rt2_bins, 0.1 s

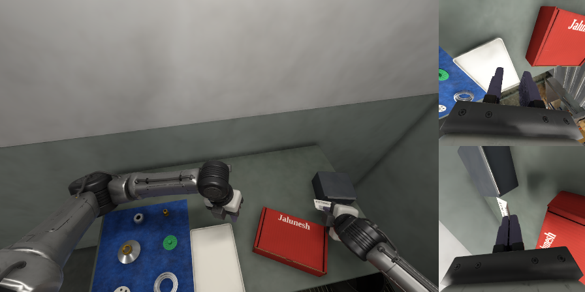R 658 -68 122, 61 35 -72, -65 -30 -70, 0. L 443 179 158, 8 -25 -97, 28 -92 26, 30. Base. Camera 222 47 768, 52 40 -76, 61 -79 0

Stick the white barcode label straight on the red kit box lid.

0 116 134 129 120 139 124 255 128 128 128 128 128 128 174 128 128 128
